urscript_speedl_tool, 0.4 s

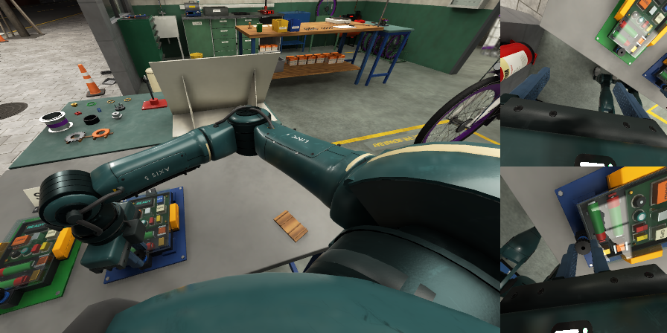R -244 419 157, 2 100 0, -17 0 99, 24. L -568 241 -16, 0 100 0, 80 0 60, 110. Base. Head -37 44. Camera 479, 0 69 72, 100 0 0

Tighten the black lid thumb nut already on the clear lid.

speedl(in_tool([-0.001, 0.001, 0.002, 0.00, 0.00, 2.23]), a=5) # right
rq_move(254) # right
speedl(in_tool([0.000, 0.000, 0.000, 0.00, 0.00, 0.00]), a=5) # left
rq_move(0) # left
set_base([0.000, 0.000, 0.000])
set_head([0.00, 0.00])
